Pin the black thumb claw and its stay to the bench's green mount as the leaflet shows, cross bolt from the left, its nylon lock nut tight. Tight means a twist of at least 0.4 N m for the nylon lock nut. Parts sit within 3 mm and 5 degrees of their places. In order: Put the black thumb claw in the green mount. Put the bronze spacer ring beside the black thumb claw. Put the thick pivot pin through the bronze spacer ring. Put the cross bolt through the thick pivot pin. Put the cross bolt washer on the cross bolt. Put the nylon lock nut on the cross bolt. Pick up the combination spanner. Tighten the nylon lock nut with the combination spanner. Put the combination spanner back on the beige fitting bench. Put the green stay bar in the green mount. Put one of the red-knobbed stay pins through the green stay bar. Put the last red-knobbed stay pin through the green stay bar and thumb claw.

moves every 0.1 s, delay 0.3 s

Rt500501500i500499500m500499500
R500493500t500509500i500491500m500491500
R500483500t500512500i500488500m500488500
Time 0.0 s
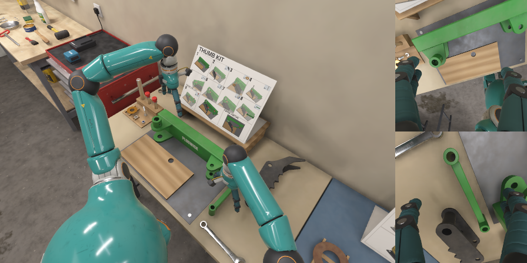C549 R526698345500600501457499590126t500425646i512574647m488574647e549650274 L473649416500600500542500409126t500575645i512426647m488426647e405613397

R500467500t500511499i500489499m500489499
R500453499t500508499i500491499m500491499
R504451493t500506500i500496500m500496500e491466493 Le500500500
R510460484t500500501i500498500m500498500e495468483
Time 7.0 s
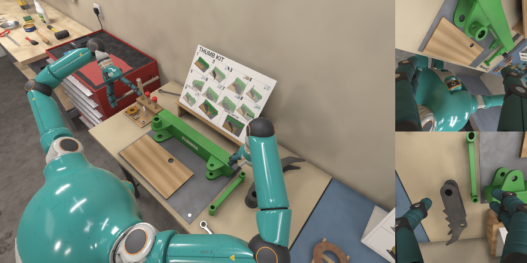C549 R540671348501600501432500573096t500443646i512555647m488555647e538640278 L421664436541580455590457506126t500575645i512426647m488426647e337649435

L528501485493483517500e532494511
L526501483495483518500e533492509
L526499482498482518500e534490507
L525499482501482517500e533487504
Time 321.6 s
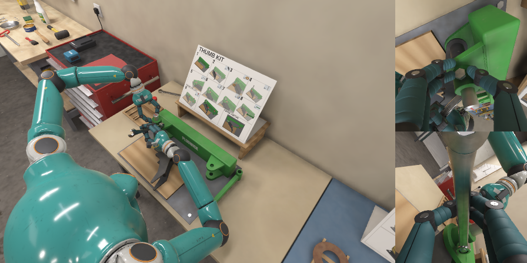C549 R439682412426500568531411534000t500497643i512500645m488500645e514704308 L443694437534591475588478542015t500517645i512485646m488485647e353635428

Rt500498500 Lt500495500i500504500
Lt500501500i500504500
Ri500501500 Lt500501500i500505500
Li500505500
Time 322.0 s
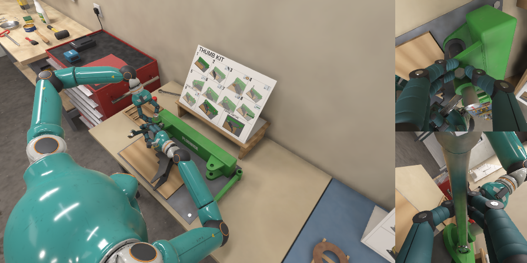C549 R439682412426500568531411534000t500493644i512502646m488502646e514704308 L443694438535591476588477542010t500513646i512489646m488483647e352635428

Lt500499500i500499500
Rt500501500 Lt500491497i500504498m500507498
R501498502498500502500 Lt500486494i500507496m500510496
R507487507486500513500
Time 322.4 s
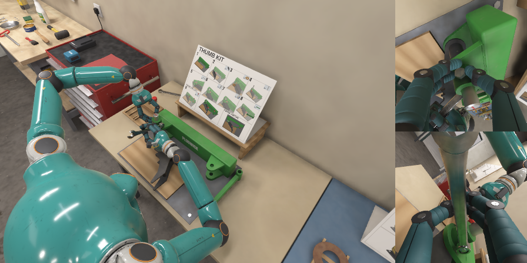C549 R439683412426500568531411534000t500493644i512502646m488502646e514704308 L443694437535591476588477542009t500514646i512494646m488483647e352635428

R513476513474500524500i500499500m500499500 Lt500487494i500506497m500511496
R517476517471500527500 Lt500485493i500506498m500513496
R517482517474500524500t500502500e506482512 Lt500482491i500506497m500514495
R511489511484500515500 Lt500479489i500507497m500516494
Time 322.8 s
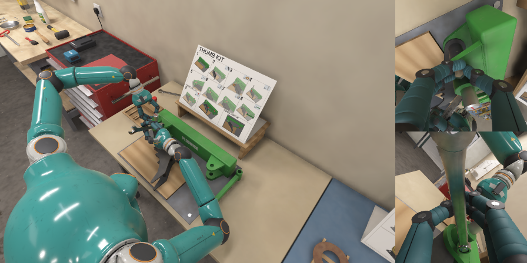C549 R442677415426500567546428551000t500492644i512502646m488502646e516700311 L444694438535591476588477542002t500512645i512500643m488485646e352635428

Lt500477488i500508496m500518493
Rt500502499m500499499 Lt500475486i500509495m500521492
hold
R502499501498500502500
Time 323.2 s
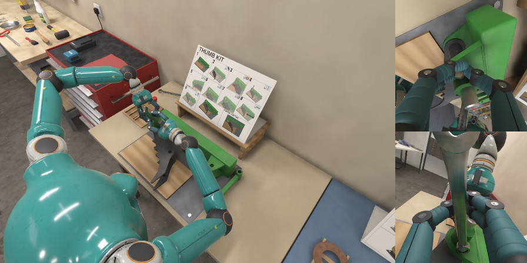C549 R447672420426500567560455566000t500493645i512502646m488502646e517695314 L444694438535591476588477542000t500511645i512504642m488485646e352635428

R511496511486500513500i500499499 Lm500521491
R520493521473500524500
R523495524470500527500
R521499522473501525500i500499500
